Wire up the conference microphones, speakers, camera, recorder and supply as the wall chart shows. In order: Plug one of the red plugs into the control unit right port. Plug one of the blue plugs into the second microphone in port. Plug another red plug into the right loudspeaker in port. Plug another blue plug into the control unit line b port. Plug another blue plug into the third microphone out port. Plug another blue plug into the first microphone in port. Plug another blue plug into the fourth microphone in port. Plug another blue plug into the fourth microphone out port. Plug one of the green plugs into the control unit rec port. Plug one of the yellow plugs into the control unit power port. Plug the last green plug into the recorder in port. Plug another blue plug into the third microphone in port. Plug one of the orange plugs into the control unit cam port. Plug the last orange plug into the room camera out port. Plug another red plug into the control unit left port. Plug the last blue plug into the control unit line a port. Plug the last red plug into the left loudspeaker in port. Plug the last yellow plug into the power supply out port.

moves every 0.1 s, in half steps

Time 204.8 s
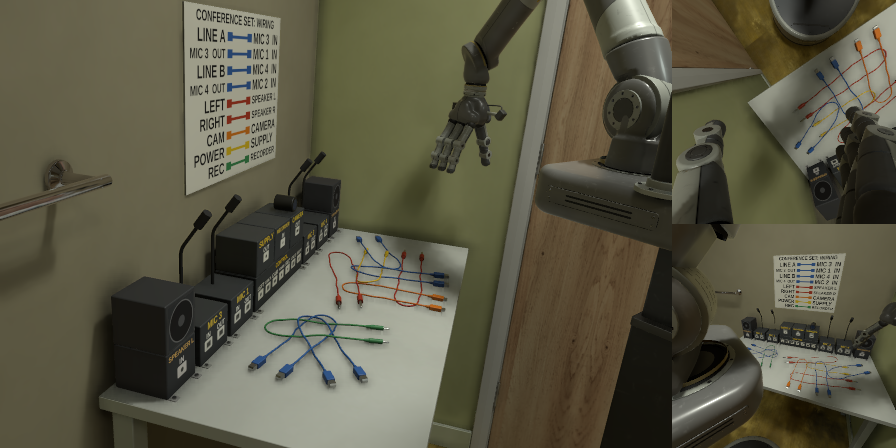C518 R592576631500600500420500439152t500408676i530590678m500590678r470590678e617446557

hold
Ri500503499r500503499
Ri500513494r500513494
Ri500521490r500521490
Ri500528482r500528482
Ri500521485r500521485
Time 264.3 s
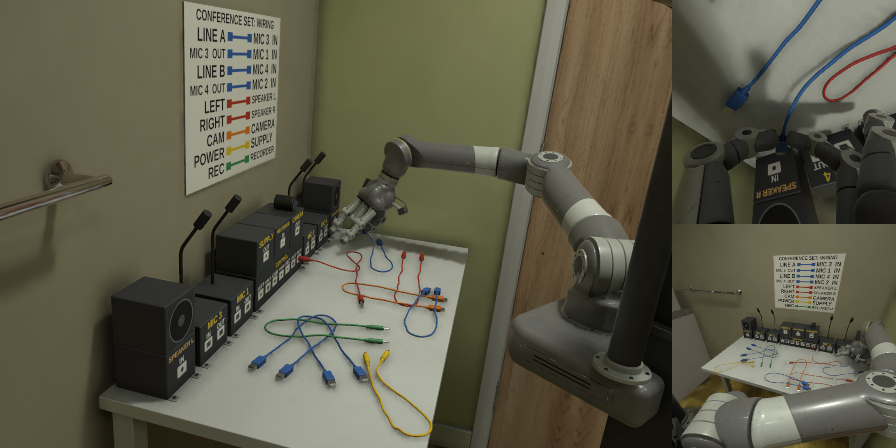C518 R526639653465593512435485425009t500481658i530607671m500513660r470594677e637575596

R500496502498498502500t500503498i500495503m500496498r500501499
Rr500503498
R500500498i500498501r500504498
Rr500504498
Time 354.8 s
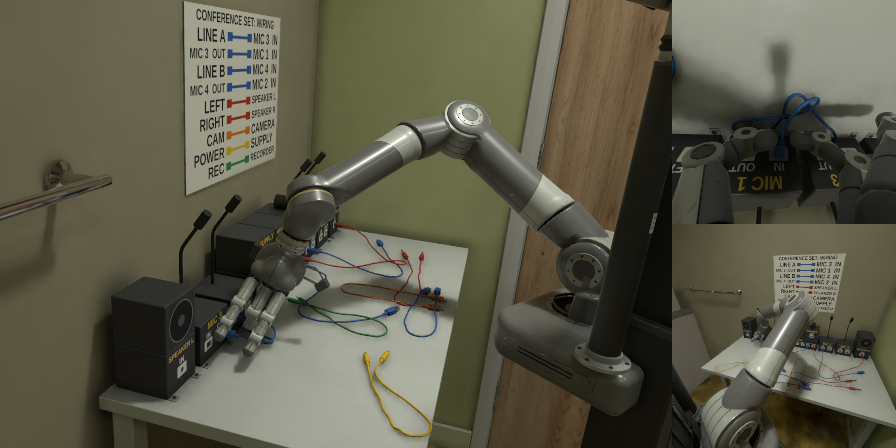C518 R466642506465594499479491403014t500480658i530620660m500517661r470622659e569546557

Rt500505500i500506495m500494499
Rt500505500
Rt500504500m500495500
Rt500504500m500495500
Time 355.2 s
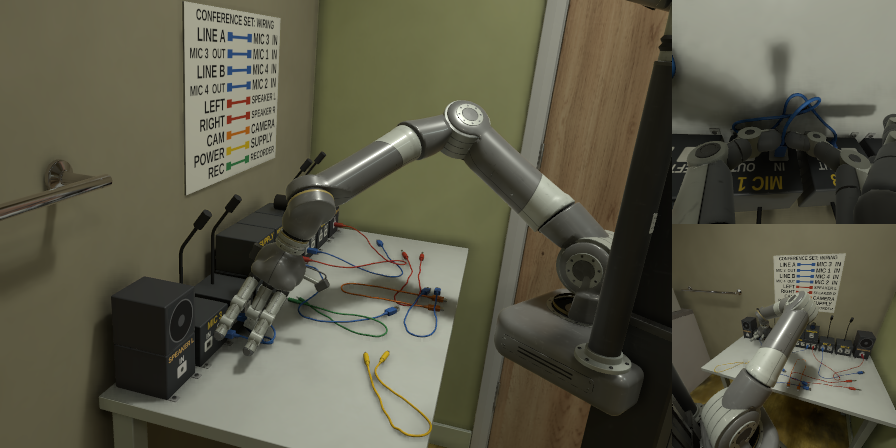C518 R466642506465594499479491403003t500485658i530624657m500511660r470625657e569546557

Rt500499499m500495500
Rt500500499m500499499
Rt500508495i500497503m500488493r500496503
Rt500515491i500494505m500478485r500493506
Rt500514492i500493506m500480487r500493506
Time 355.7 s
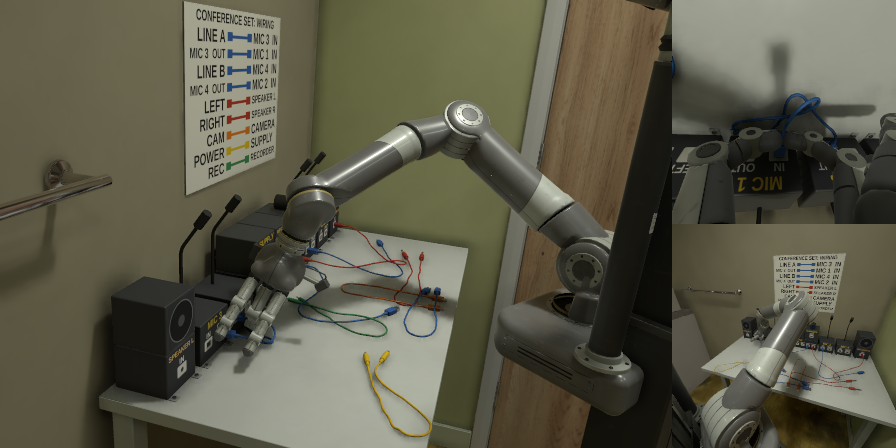C518 R466643506465594499479491403000t500486657i530621660m500508659r470621660e569546557

R498498502t500509495i500492506m500486492r500492506
R493498503t500509495i500492506r500492506
R487498504t500510495i500492506m500485491r500492506e495510503
R481496507t500512493i500492505m500482488r500492505
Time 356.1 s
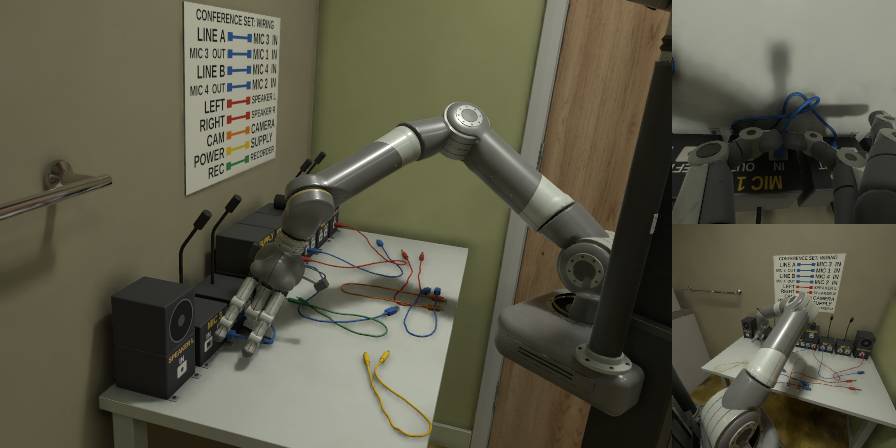C518 R465642506465594498479491403000t500486657i530612667m500508659r470612667e568546558

R474496510500500502500t500514492i500492505m500479486r500492505
R471494508t500516490i500492505m500476483r500492505
R468494509t500518489i500492505m500474481r500492505
R466494509t500519488i500492505m500472479r500492504
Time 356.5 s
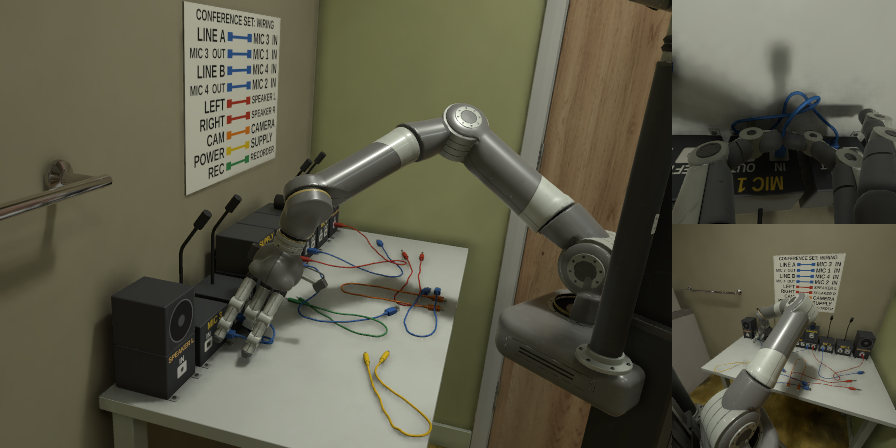C518 R465643506465594498478490403000t500487657i530603673m500507659r470602673e568547558

Rt500518489i500493504m500474481r500494503
Rt500517490i500496502m500475482r500496502
Rt500515491i500499500m500478485
Rt500513493i500501499m500481488r500501499
Rt500511494i500504497m500484490r500504498
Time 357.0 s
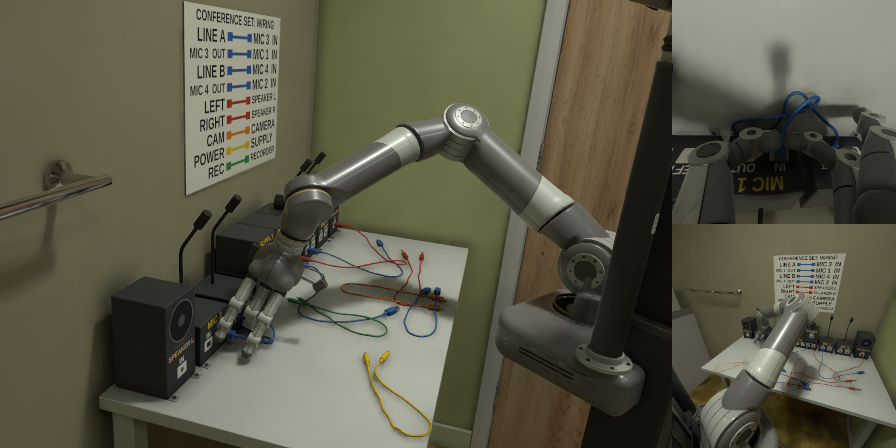C518 R465643506465594498478490403000t500486657i530598675m500507659r470598675e567547557

Rt500510495i500506497m500486492r500506497
R468492509t500506497i500510494m500491495r500510494
R470494510t500499500i500515491m500502499r500516490
R474494508502498502500t500495501i500516489m500509501r500519487
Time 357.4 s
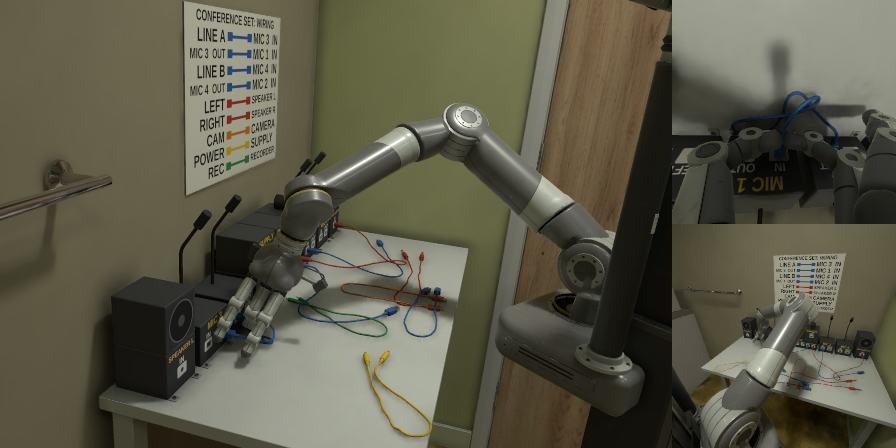C518 R465643506465594498478490403000t500486656i530610668m500509659r470611668e568547558

R481494507t500494501i500515490m500510501r500517487
R487494504t500493502i500511491m500510502
R493496505500500500500t500494503i500507494m500504501
R497494504t500494503m500501500
